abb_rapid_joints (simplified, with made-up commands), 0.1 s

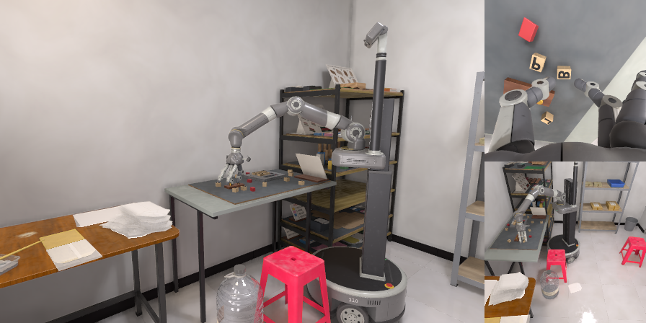R joints -17 60 11 62 -26 66 -70, 715 296 79, 1 6 -100, 19 98 6, 35, tips 0 -31 176, 30 124 157, 0 27 178, -30 124 157. Torso joints 742. Base. Camera 27 1887 491, 37 -91 -17, -93 -37 -1
MoveAbsJ [-17.4,60.2,11.2,62.1,-26.2,66.2,-70.1], v10, fine, tool0;
g_MoveTo 34.6;
Set_thumb [0.0,-30.6,175.5];
Set_index [30.3,124.5,157.2];
Set_middle [0.0,27.3,177.6];
Set_ring [-30.3,124.3,157.0];
Set_torso [742.4];
Set_base [0.0,0.0,0.0];

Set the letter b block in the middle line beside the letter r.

MoveAbsJ [-17.4,61.6,11.2,62.3,-25.9,64.4,-69.4], v150, fine, tool0;
g_MoveTo 40.0;
Set_thumb [0.0,-32.5,175.5];
Set_index [30.3,123.7,158.3];
Set_middle [0.0,31.2,177.6];
Set_ring [-30.3,123.7,157.7];
Set_base [-0.1,0.0,0.0];
